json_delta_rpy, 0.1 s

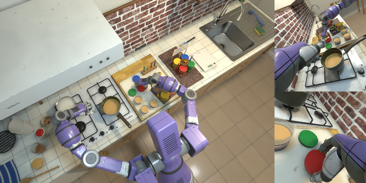R 632 -164 51, 0 1 -100, 71 71 0, 67, tips 15 7 125, 24 89 125, 6 88 125, -10 42 56. L 558 333 301, 0 -10 -100, -31 95 -9, 0, tips 65 -95 80, 23 -80 105, 5 -84 111, -13 -79 106. Base. Camera 114 193 1411, 34 -20 -92, -51 -86 1

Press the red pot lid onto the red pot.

{"right": {"position": {"x": -6.9, "y": 2.9, "z": 19.4}, "grip": 0.54, "thumb": {"thumb_x": 0.5, "thumb_y": 1.8, "thumb_z": -1.0}, "index": {"index_x": -1.0, "index_y": -1.0, "index_z": 0.0}, "middle": {"middle_x": 0.0, "middle_y": -1.0, "middle_z": 0.1}}}
